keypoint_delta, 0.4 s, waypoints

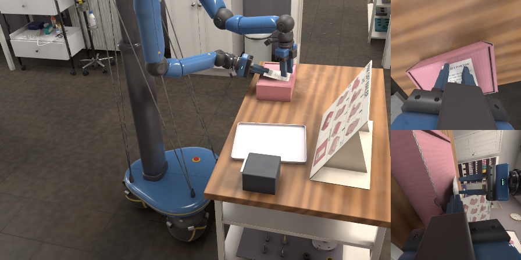R 251 895 1763, 93 24 -28, 23 -97 -7, 0. L 340 891 1738, 7 100 -2, -72 4 -69, 33. Base. Camera 990, -4 56 83, 100 8 0

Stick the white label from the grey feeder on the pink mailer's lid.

R500499500497514502503491500 L500515500501500499501500499 B500500500
